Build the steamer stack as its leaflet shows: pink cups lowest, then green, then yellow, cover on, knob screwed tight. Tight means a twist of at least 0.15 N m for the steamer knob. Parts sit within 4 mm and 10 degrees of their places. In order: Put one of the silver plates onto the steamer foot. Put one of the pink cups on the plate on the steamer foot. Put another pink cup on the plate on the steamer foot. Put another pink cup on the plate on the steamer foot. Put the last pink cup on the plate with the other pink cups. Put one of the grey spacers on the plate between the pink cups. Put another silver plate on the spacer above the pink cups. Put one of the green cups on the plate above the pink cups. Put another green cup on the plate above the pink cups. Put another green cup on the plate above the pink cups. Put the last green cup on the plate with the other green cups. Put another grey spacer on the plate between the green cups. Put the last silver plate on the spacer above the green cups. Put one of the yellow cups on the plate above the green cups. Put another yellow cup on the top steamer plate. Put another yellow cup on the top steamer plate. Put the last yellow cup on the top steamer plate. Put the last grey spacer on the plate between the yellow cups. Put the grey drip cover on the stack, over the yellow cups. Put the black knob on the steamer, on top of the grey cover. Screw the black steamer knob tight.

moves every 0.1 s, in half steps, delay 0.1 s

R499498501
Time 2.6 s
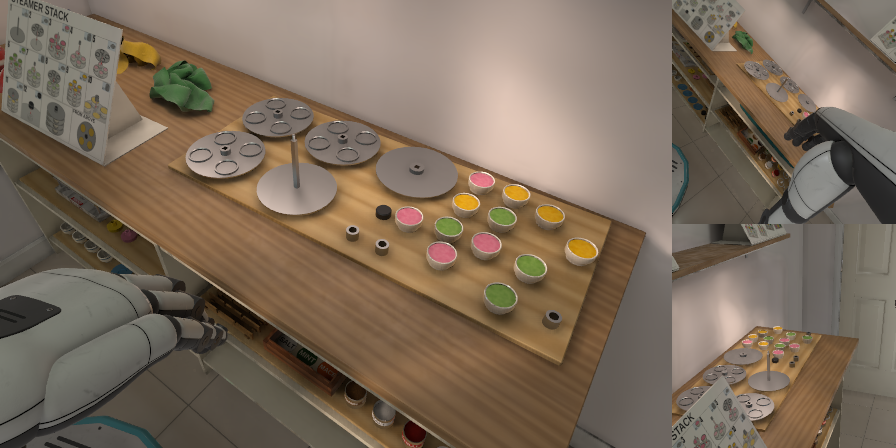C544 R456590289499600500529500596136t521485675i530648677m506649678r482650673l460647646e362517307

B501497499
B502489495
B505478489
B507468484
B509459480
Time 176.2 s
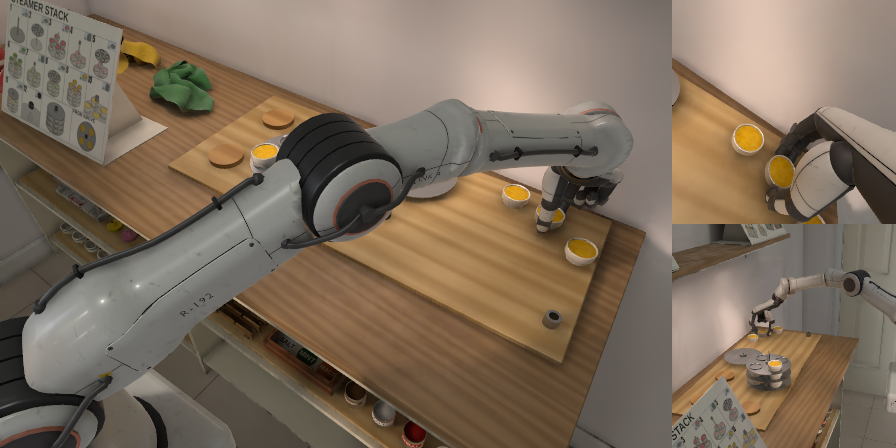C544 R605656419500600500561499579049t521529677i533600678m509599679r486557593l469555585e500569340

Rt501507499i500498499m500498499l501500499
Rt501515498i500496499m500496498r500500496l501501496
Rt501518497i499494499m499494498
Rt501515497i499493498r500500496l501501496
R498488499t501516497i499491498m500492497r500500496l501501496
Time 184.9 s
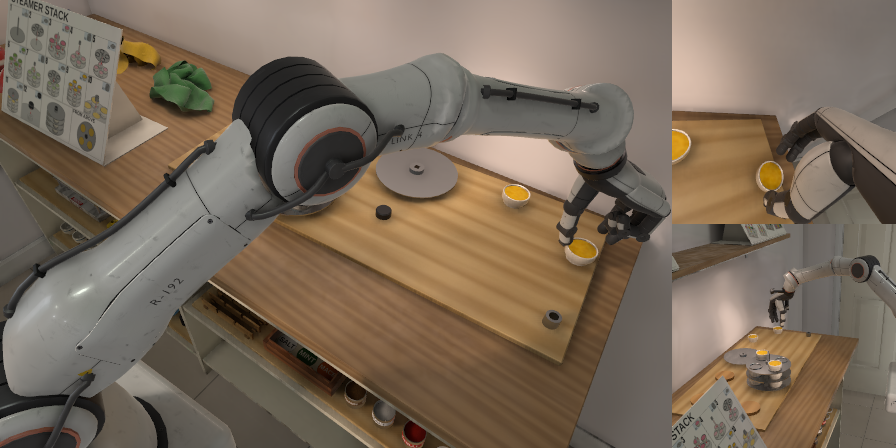C544 R612646396499600500598501522061t522525677i534607678m509607678r486558593l470556585e494554335

hold
hold
hold
hold
R497496501
R496496503
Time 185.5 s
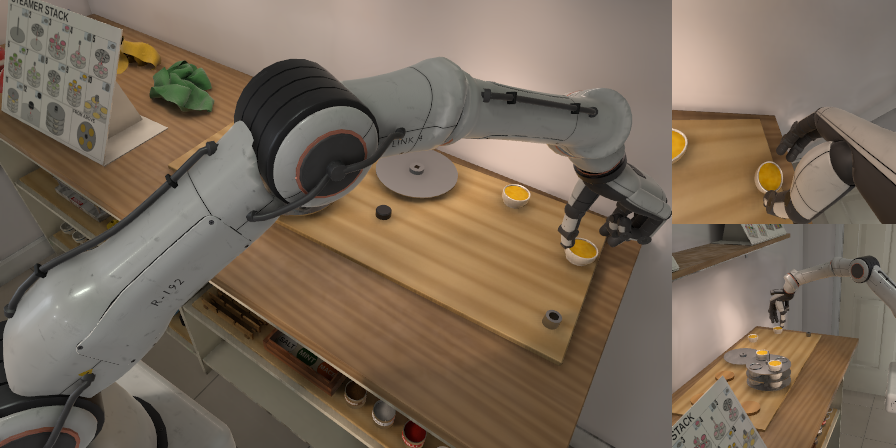C544 R612646396500600500598500522061t522525677i534607678m509607678r486558593l470556585e493554335

hold
hold
hold
R498510499
R498522499
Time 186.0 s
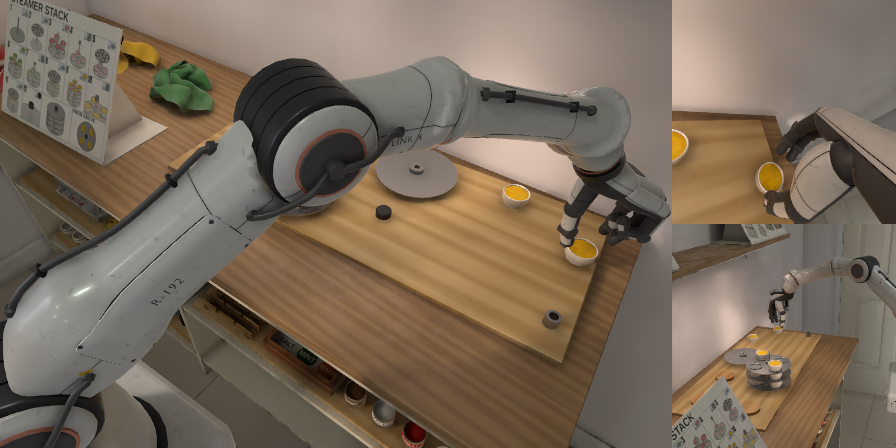C544 R612647396500600500598500522061t522525677i534607678m509607678r486558593l470556585e493554335

R498532499
R498532499
R496528498
R496520498
R498508499
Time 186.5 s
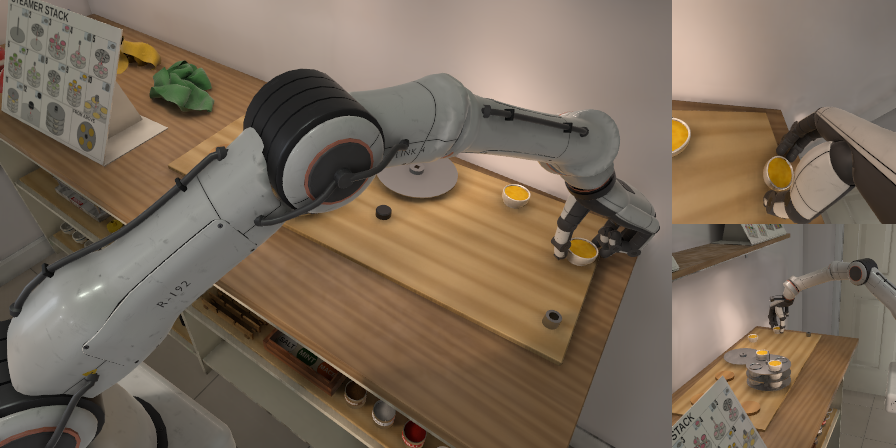C544 R612655396500600500598500522061t522525677i534607678m509607678r486558593l470556585e495557336

hold
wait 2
Rt500506500i500495500m500494500
hold
Rt500505500i500495500m500494500
Rt500505500i500495500m500494500
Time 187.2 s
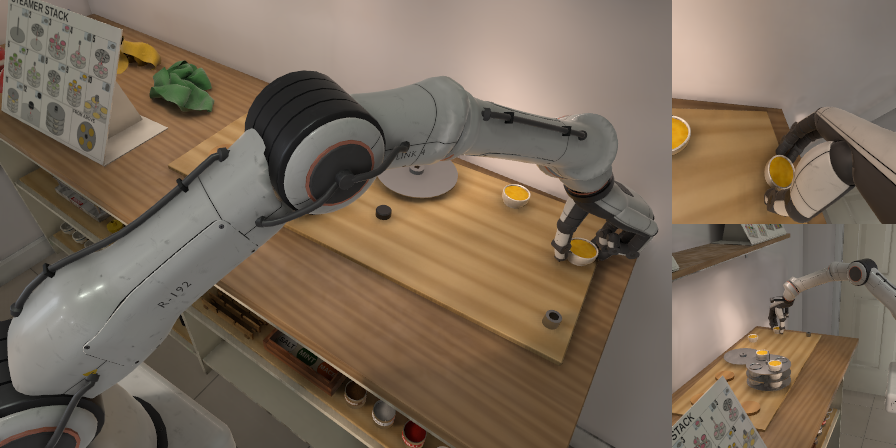C544 R612656396500600500598500522051t522530677i534603678m509602679r486558593l470556585e495557336

Rt500499500i500495500m500498500
Rt500503499i500499500m500498499
Rt500509498i499497499m500496498r500500498l500500497
Rt501516497i499495499m500494498r500500496l501500496
R496490500t501516497i499493499m500493498r500500496
R490478502t501516497m500492497r500500496l501501496
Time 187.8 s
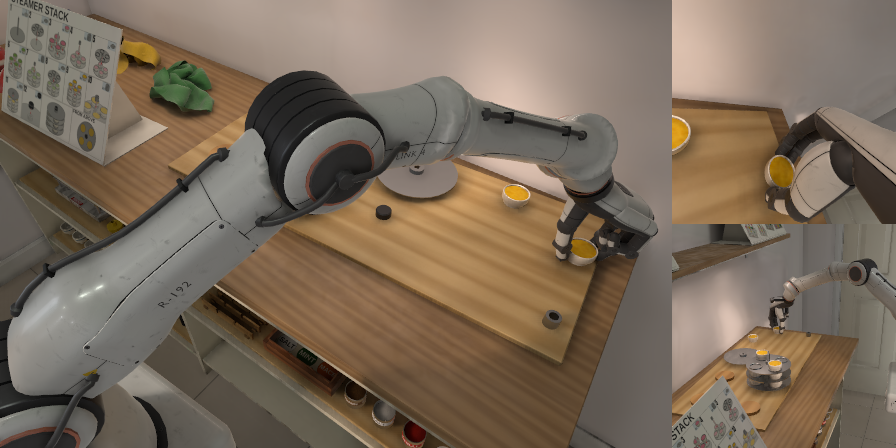C544 R612656396500600500598500522047t522532676i534600678m509600678r486558590l470556582e495557336

R475470505i499492498r500500496
R453468510r500501496l501501497
R428470515m500492498r500501496l500501497
R410470520
R403472521r500501496l500501497
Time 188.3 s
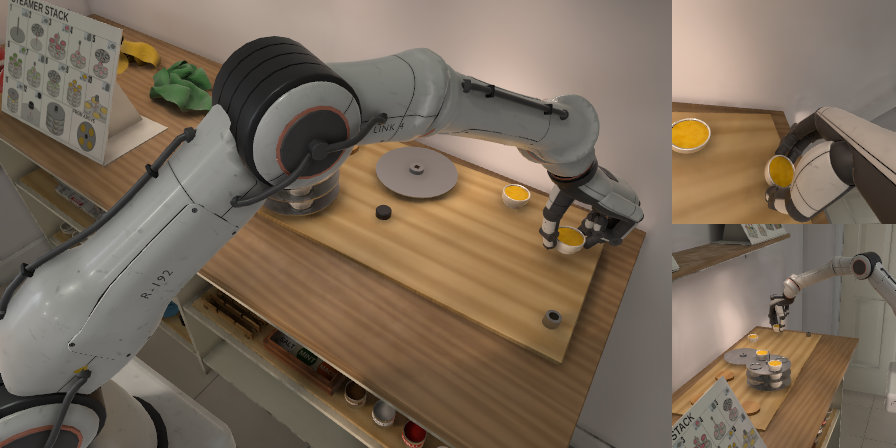C544 R602649399500600500598499522046t521532676i534600678m509598677r486558585l470557577e488548335

R397474523
R396478524i499491498m500497499r499501497l500501497
R399478523
R397478523i499490498r499502498l500501499
R395476522
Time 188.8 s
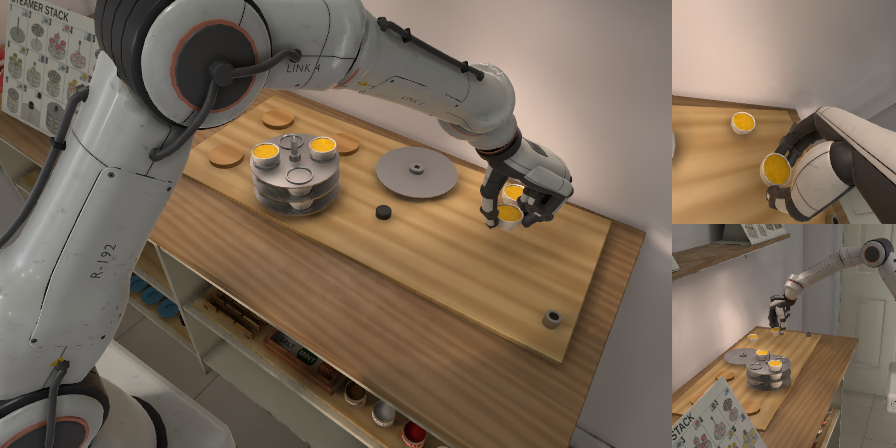C544 R575643405501600500598499522043t521533676i534601678m509595677r486559580l469559573e471533334

R395478522
R400478522
R400478522
R397478523
R397478523
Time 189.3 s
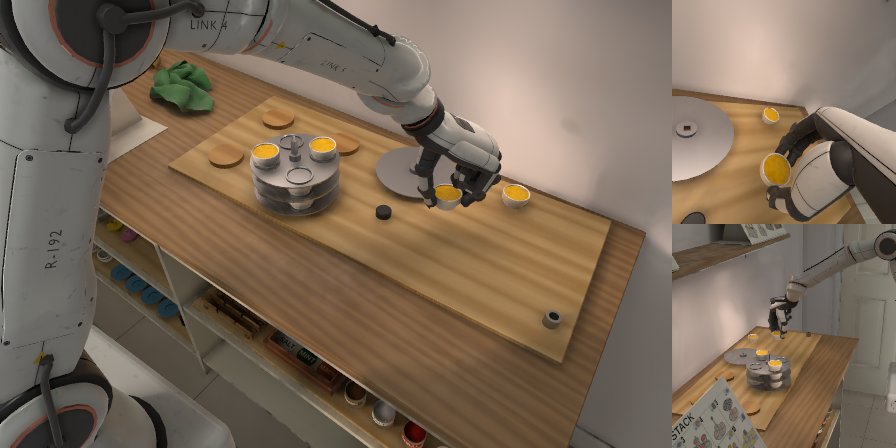C544 R545636412501600500598499522043t521533676i534601678m509595677r485560579l469559573e452523329

R397478523t503514497
R400478522
R397478523501500503500
R397476523
R400476522
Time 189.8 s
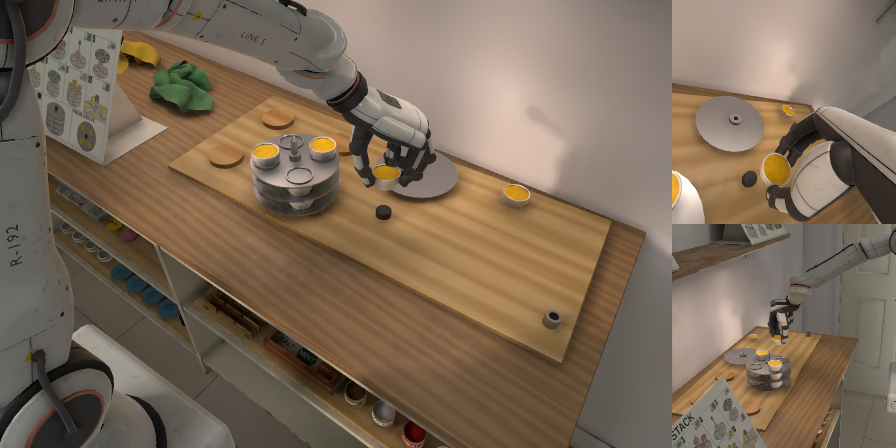C544 R516630418502600501598498521043t521534676i534601678m509595677r485560579l469559573e441519323

R400478522498500504500
R399480523
R403484521
R412490519
R430498514
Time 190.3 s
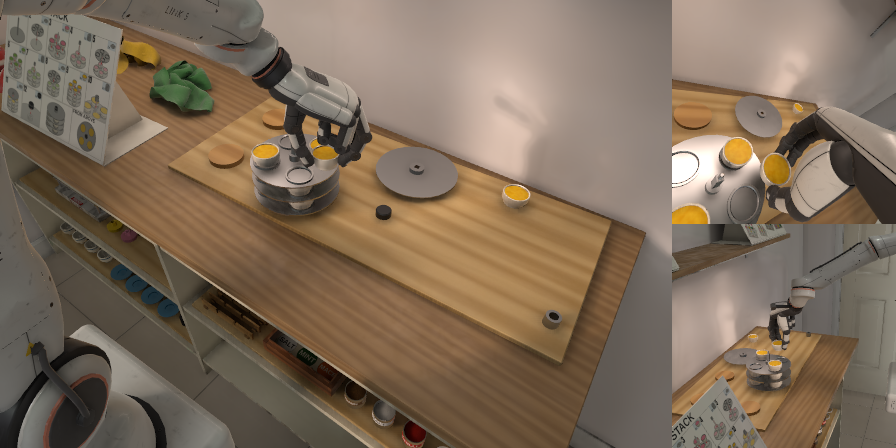C544 R490625424502600501598498521043t521534676i534601678m509595677r485560579l469559573e434517321

R455506509
R478508505
R490504502t503514498i498489498m500499500
hold
hold
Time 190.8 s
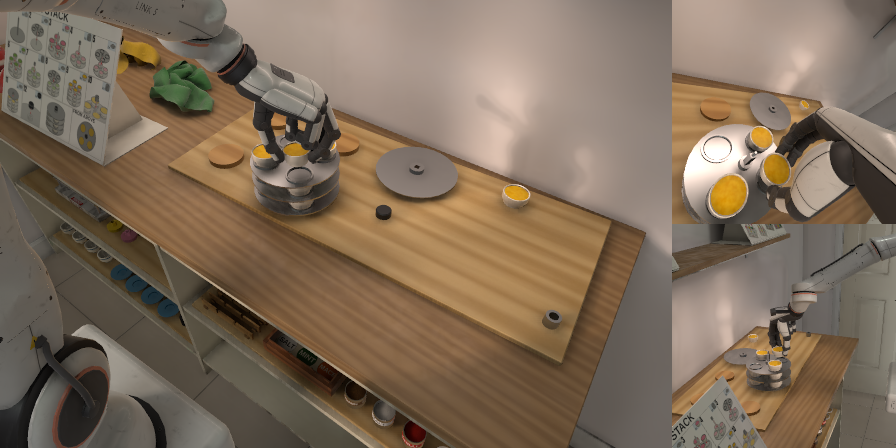C544 R481626427501600500598499521043t522534676i534601678m509595677r485560579l469559573e433518322

hold
hold
hold
R502498496
hold
R502500496
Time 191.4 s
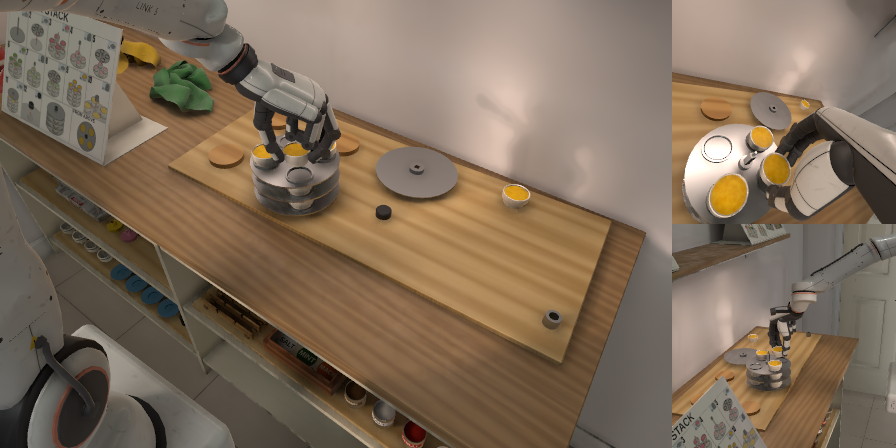C544 R481626427500600500598500521043t522534677i534602678m509596677r485560579l469559573e433518322

hold
hold
R503504490
R506512483
R506518483
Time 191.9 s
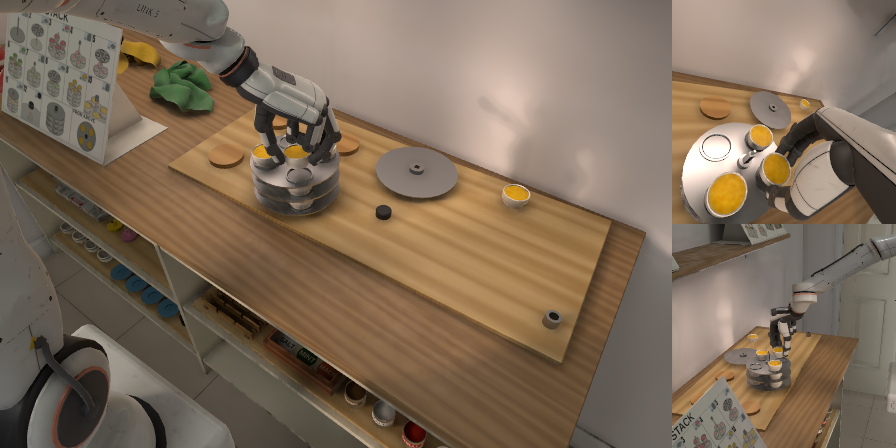C544 R482628425500600500598500521043t522534677i534602678m509596677r485560579l469559573e433517322

R505522489
R504522493
R502518496
R499508497
R499502497
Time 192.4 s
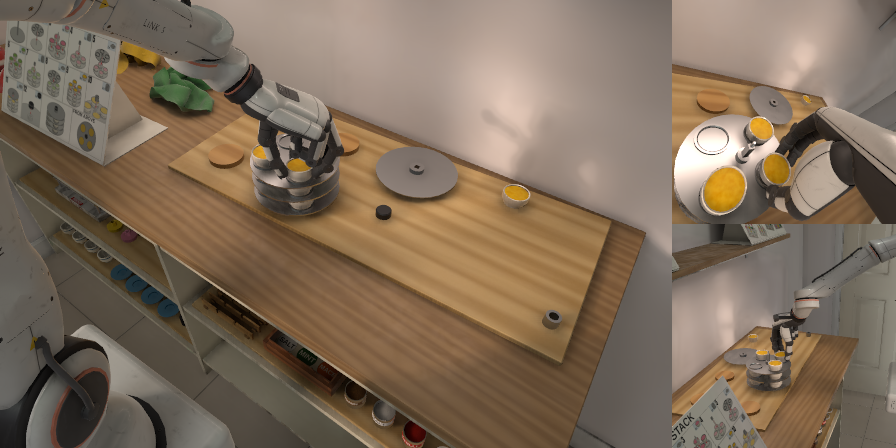C544 R482633424500600500598500521043t522534677i534602678m509596677r485560579l469559573e433518323

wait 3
Rt501510498i499491498m500499500
Rt500503499i500497499m500499500
Rt500499500i500501500m500501500
Rt500499500i500501500m500502500
Rt500499500i500502500m500503500
R501500498t500498500i500502500m500503500
Rt500494500i500505500m500507500r500499502l500499502
Rt500494500i500505500m500508500r501496504l500500504
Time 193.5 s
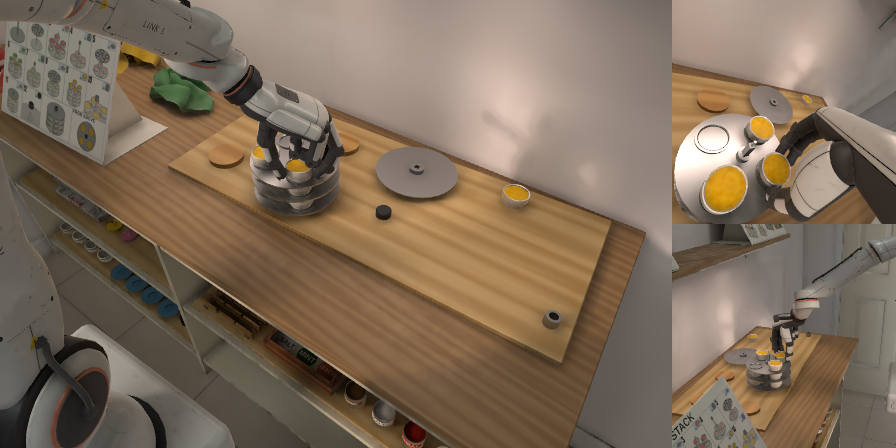C544 R482633424500600500598500521050t522531677i534605678m509599677r485560580l469559573e433518323

Ri500502500m500507500r500498508l501497507
Rr500499506l502496506
R499494497r500500504l501498506
R501480498r500500503l501499504
R505462498r500500503
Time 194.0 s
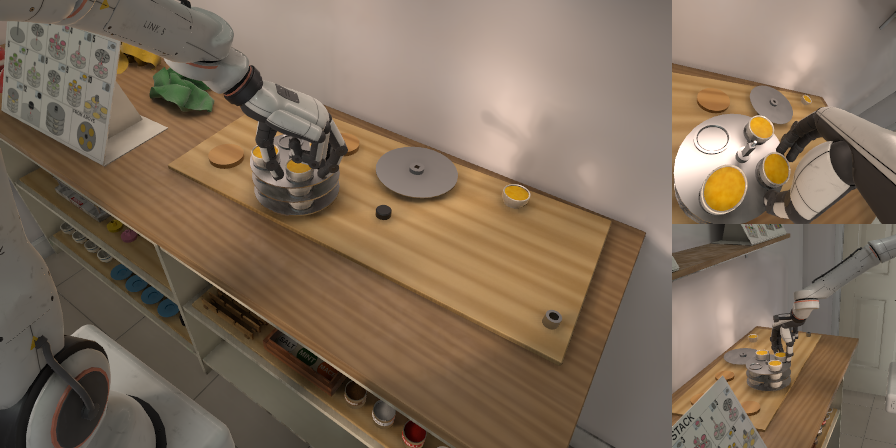C544 R482633424500600500598500521061t522525677i534608678m509607677r486557588l469556582e433518322

R522446500t499500500r500500503l501500502
R542442501r500500503
R570458503r500500503
R593480506
R606502508
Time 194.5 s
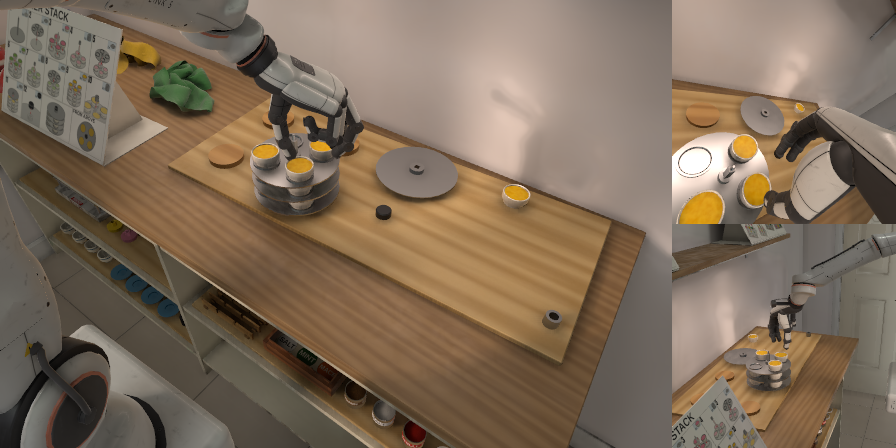C544 R494621425500600500598500521061t521525677i534608678m509607677r486557593l470555584e436518321

R607514509
R606522508
R604524507
R604524507
R606524508
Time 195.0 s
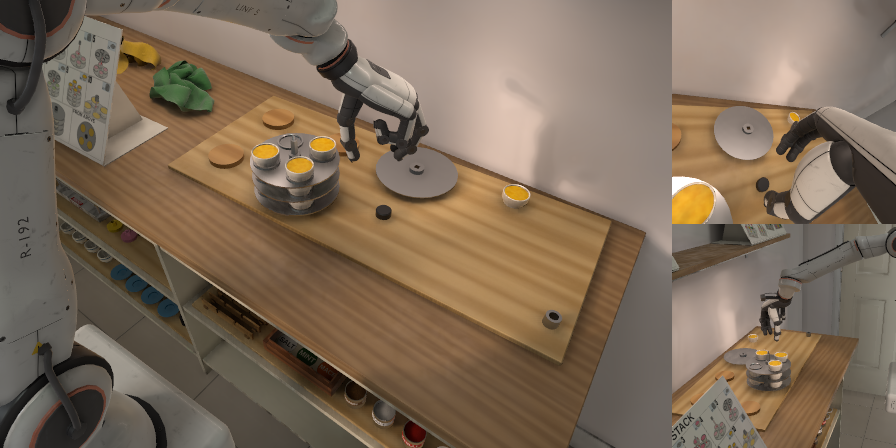C544 R520625427499600499598501522061t521525677i534608678m509607677r486557594l470556584e445522330

R603524509
R606526508
R606524508
R606524508
R605524510
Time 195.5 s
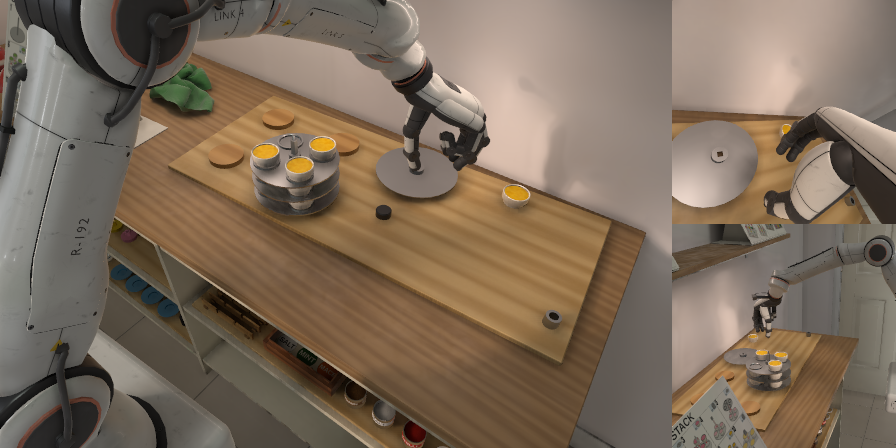C544 R552633430499600499598501522061t521525677i534608678m509607677r486557594l470556584e463534342

R605526510
R605526510
R603528509502500496500
R595530507
R581530507
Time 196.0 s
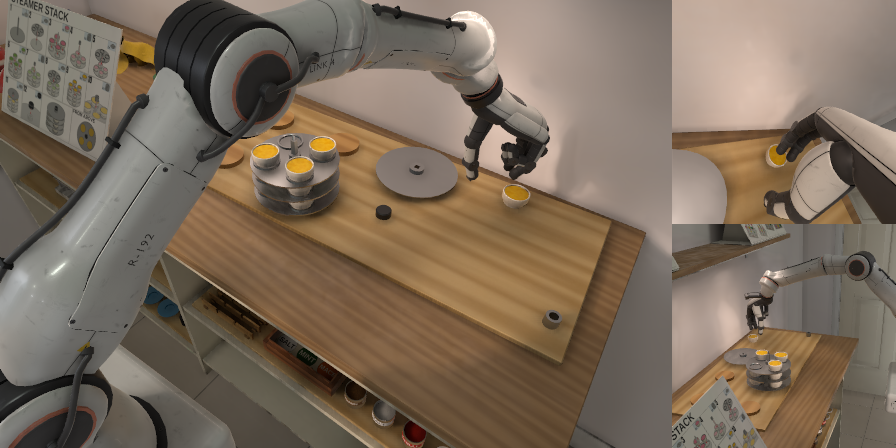C544 R581641433499600499598502522061t521525677i534608678m509607677r486557594l470556584e481553351

R554526504
R530522504
R513512502
hold
hold
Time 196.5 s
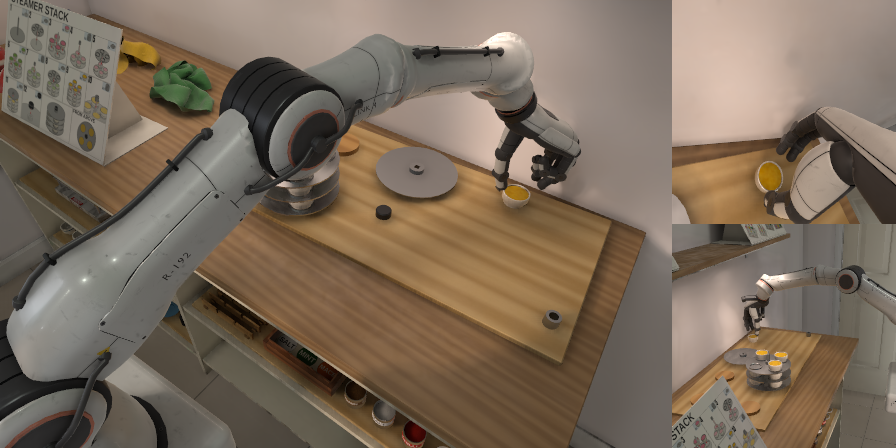C544 R592647434499600500598501522061t521525677i534608678m509607677r486557594l470556584e486562353

R497498501
hold
hold
hold
R496498500
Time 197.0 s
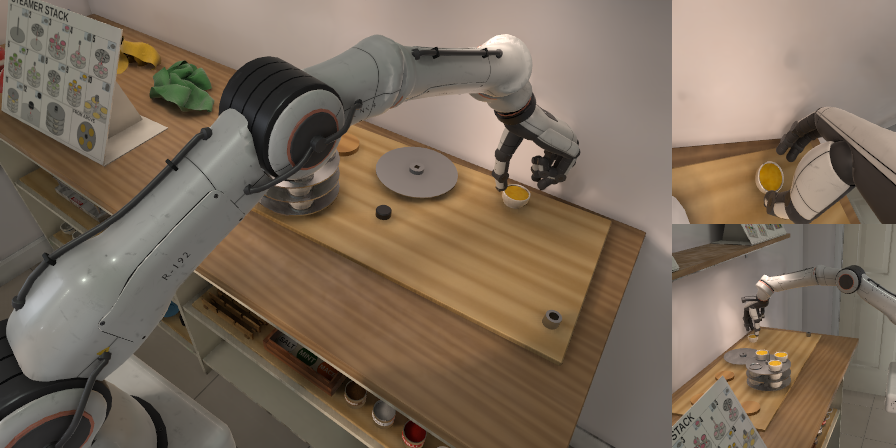C544 R592647434500600500598500522061t521525677i534608678m509607677r486557594l470556584e486561353

hold
hold
hold
R499510497
R498522499
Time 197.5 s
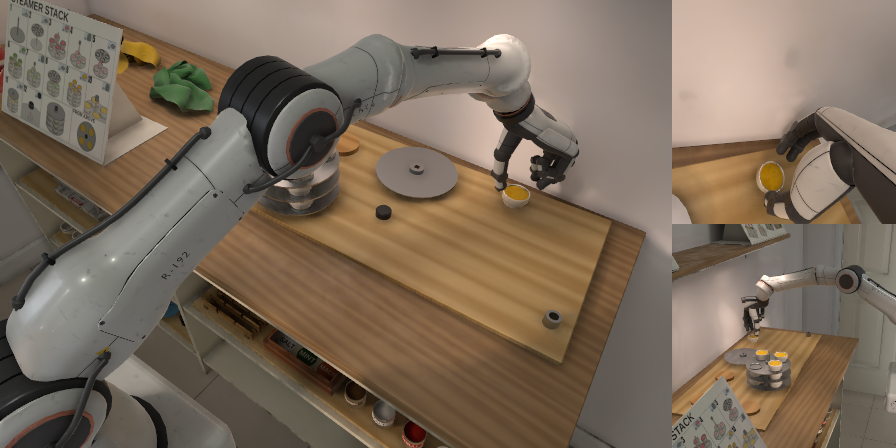C544 R592647435500600500598500522061t521525677i534608678m509607677r486557594l470556584e486562353

R498530499
R500530500
R501526498
R499520497
R498508499
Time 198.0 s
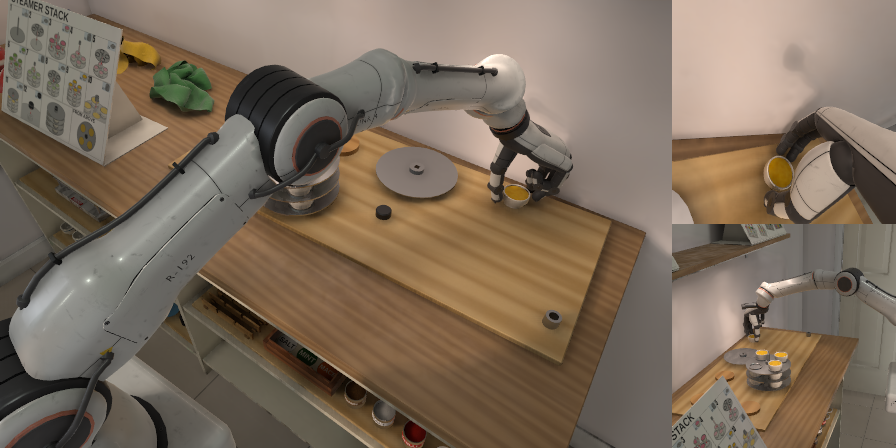C544 R592655435500600500598500522061t521525677i534608678m509607677r486557594l470556584e487564354

hold
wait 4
R499496497
hold
hold
hold
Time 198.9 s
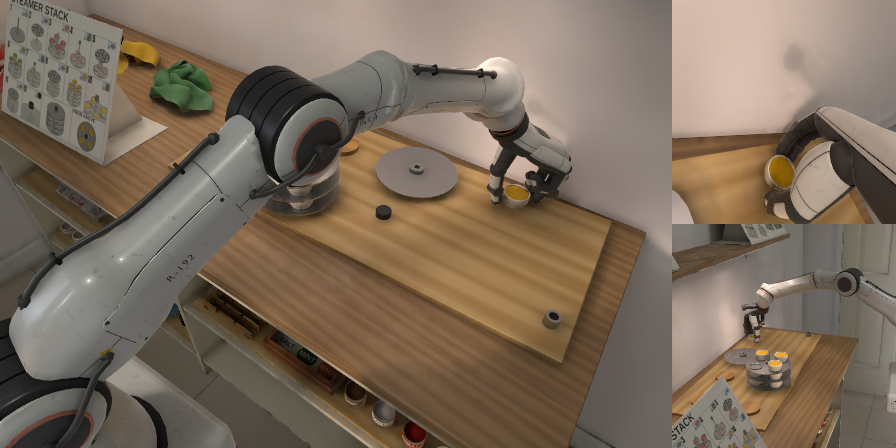C544 R592656435500600500598500522061t521525677i534608678m509607677r486557594l470556584e487564354

Rt500505500i500495500m500496500
hold
Rt500505500i500495500m500496500
Rt500504500i500495500m500496500
Rt500504500i500495500m500496501
Rt500499500i500499500m500496501
Rt500503500i499498500m500500499
Rt501509498i499495499m500498498r500500497l500500498
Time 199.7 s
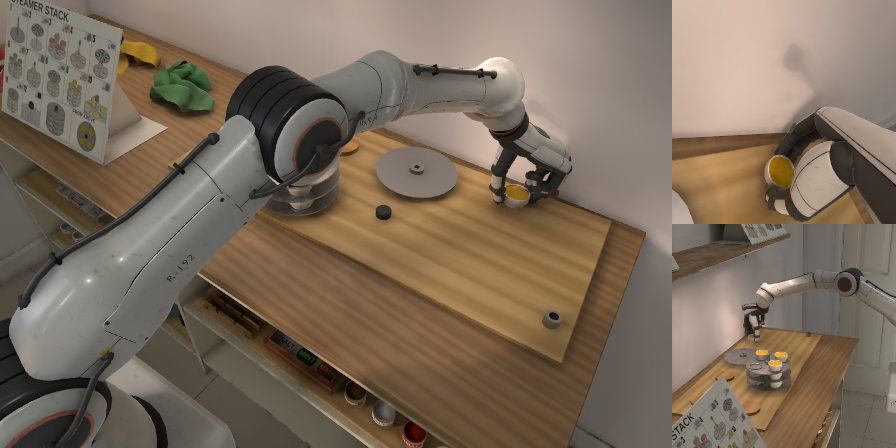C544 R592656435500600500598500522050t521530677i534601678m509600678r486557594l470556584e487564354

Rt501515497i499493498m500496498r500500496l501500496
Rt501516497i499492498m500494499r500500496
R496490498i499491498m500493498r500500496l501501496
R491478500r500500496l501501496
R474466503m500494498r500501496
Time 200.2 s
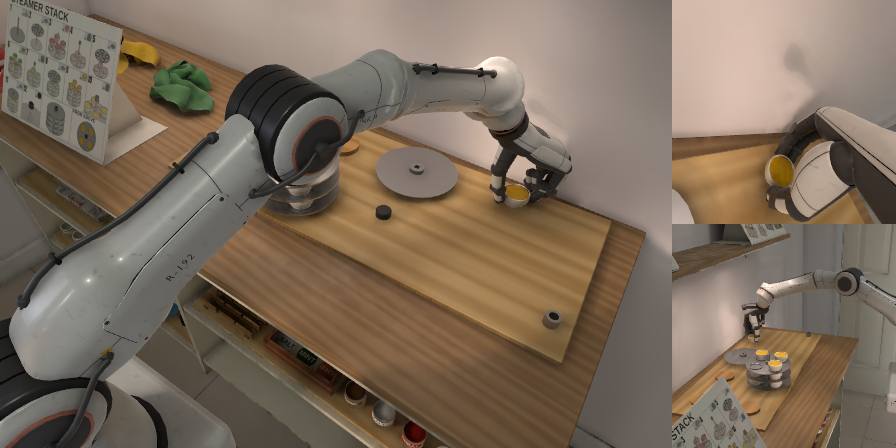C544 R591654435500600500598500521047t521532676i534600678m509600677r486557587l470556578e486563353

R450462506500498500500r500501496l500501497
R428460511r500501496l500501497
R411462514499496502500
R401464515r499501497l500501497
R396464515499496502500
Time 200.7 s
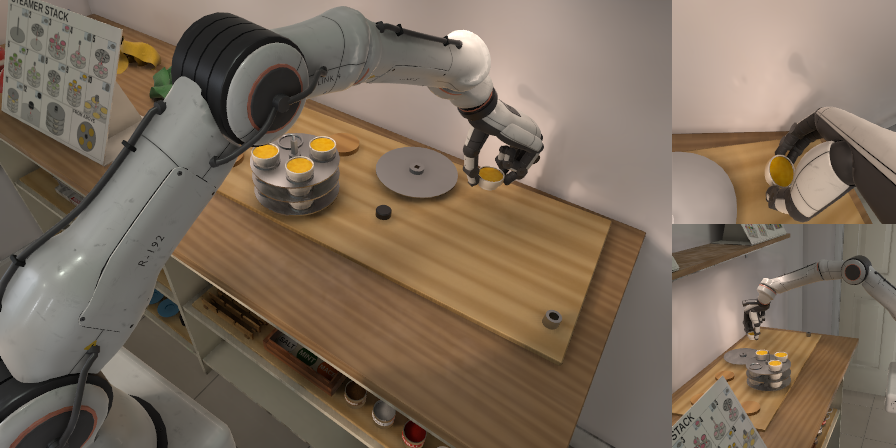C544 R571644438500600501597499524047t521532676i534600678m509600677r486558582l470558574e474547351

R396466515499494502500
R396466515497494501500r500502499l500501499
R399466515497496501500
R396466515498494504500
R396466515498494504500r499502499
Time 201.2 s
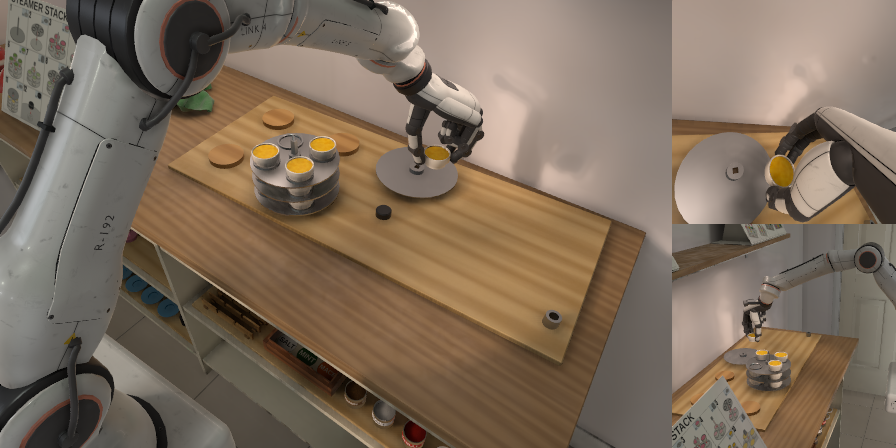C544 R546636442501600501596498528047t521532676i534600678m509600677r486560580l469559572e462536347

R398466516498494504500
R396466515499494502500
R399468515499496502500
R398468516498496504500
R398466516498494504500
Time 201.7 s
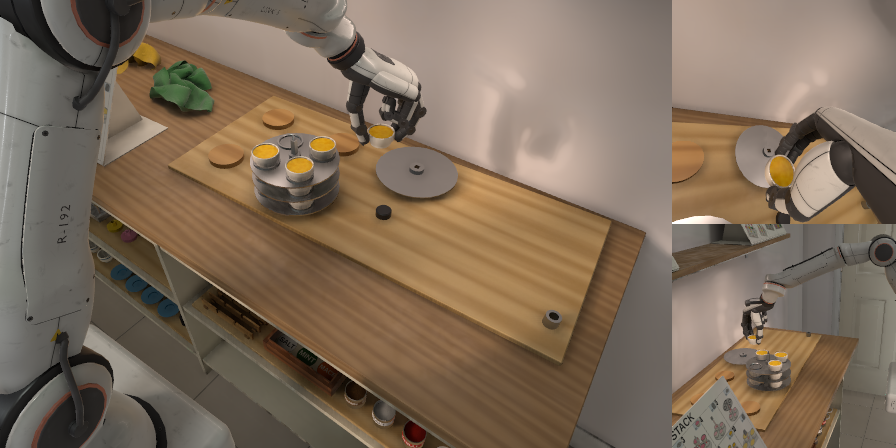C544 R515626447501600500594499533047t521532676i534600678m509600677r485561579l469560572e446527341

R399466515499494502500
R397468514499496502500
R396472515498496504500
R396480515498496504500
R405498515499496502500
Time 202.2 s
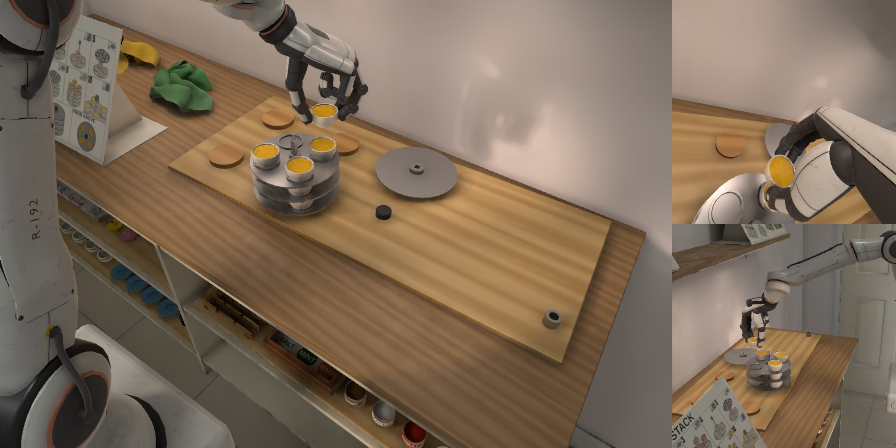C544 R487619452501600500593499537047t521532676i534600678m509600677r485561579l469560572e437524338

R423518511
R452532507
R476534504
R492524498
R499510497
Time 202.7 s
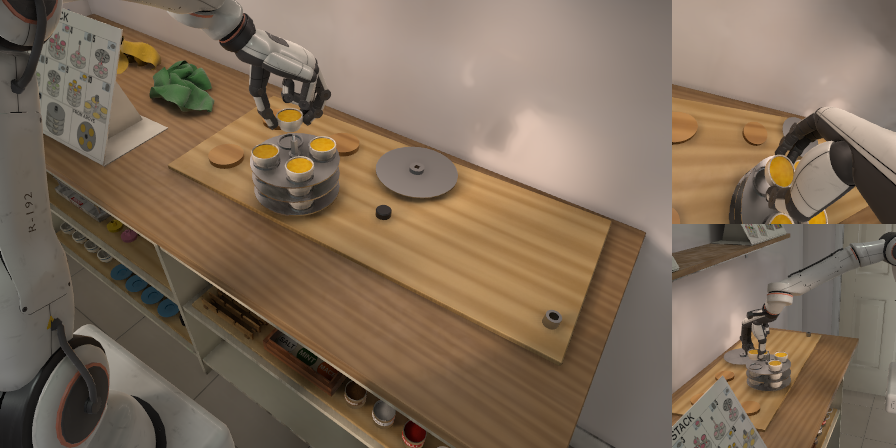C544 R475626454501600500593499538047t521532676i534600678m509600677r485561579l469560572e434525340

hold
R502496496501500503500
hold
hold
R499506497
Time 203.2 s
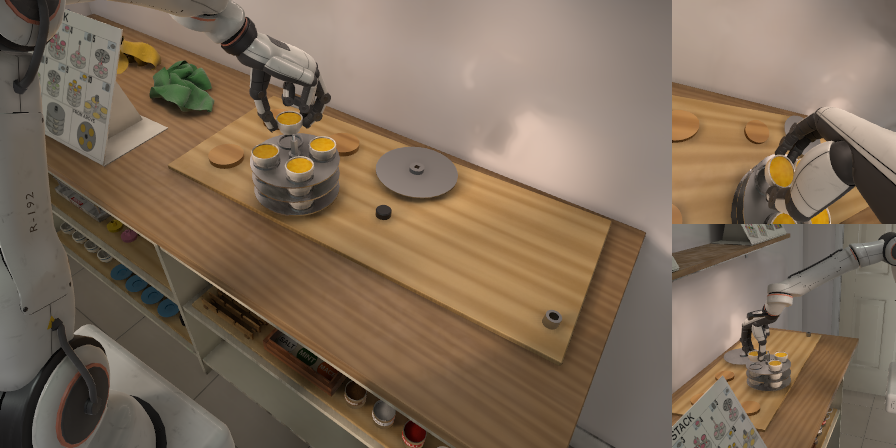C544 R475626454500600500593500538047t521532676i534600678m509600677r485561579l469560572e434525340

R499516497
R499522497
R500520496
R500518496
R502516496
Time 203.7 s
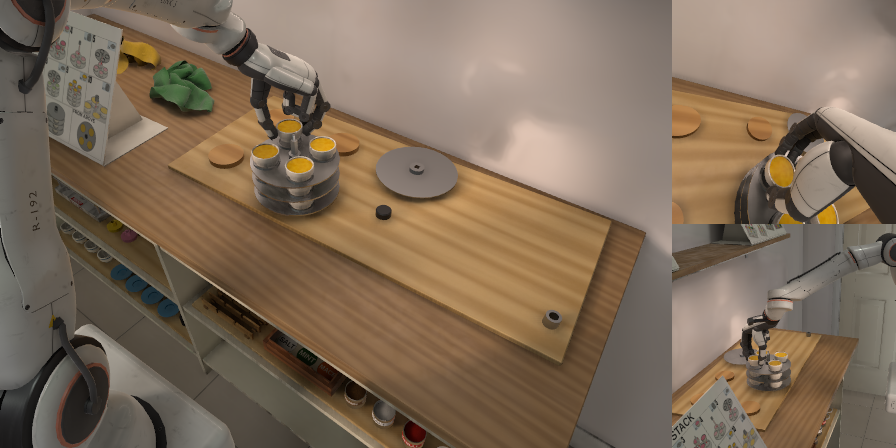C544 R475632454499600500593501538047t521532676i534600678m509600677r485561579l469560572e434526342

hold
hold
R499496497
hold
hold
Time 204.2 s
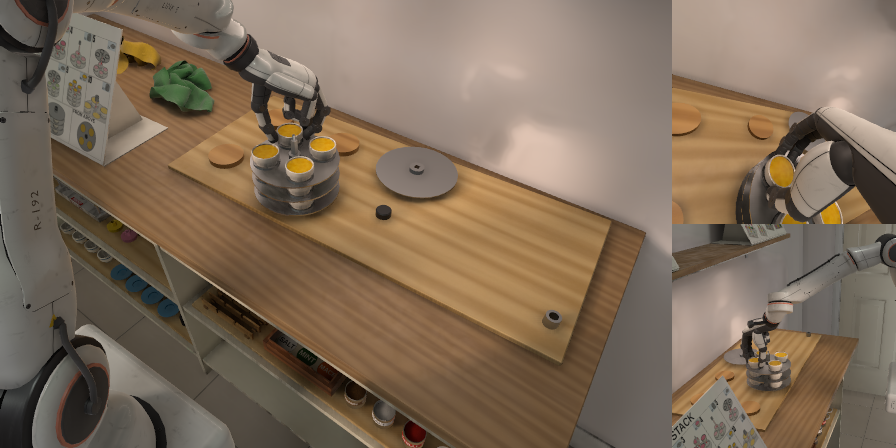C544 R475633454500600500593500538047t521532676i534600678m509600677r485561579l469560572e434526343

hold
R503498495
hold
R502496496
hold
hold
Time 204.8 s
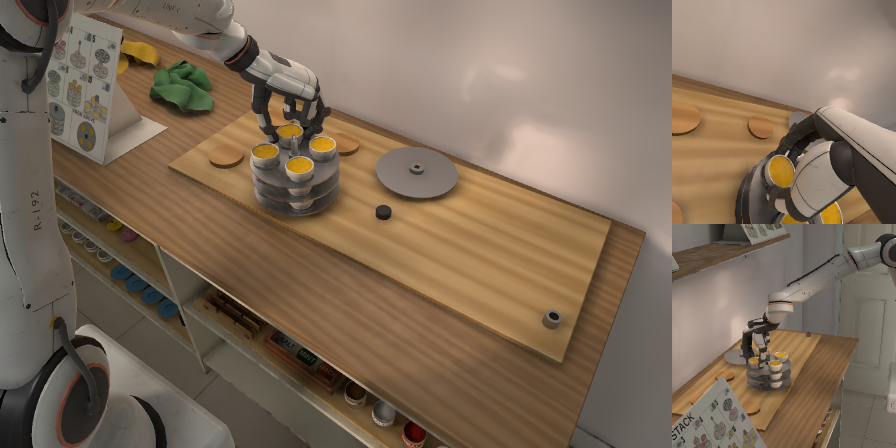C544 R475633454499600500593501538047t521532676i534600678m509600677r485561579l469560572e434526342

hold
R502498496t501508499i500496500m500497500
Rt500499500i500499500m500499500
Ri500501500m500501500
Rt500499500i500502500m500502500
Rt500499500i500503500m500503500
Rt500498500i500503500m500503500
Rt500495500i500505500m500504500r500497504l501498504
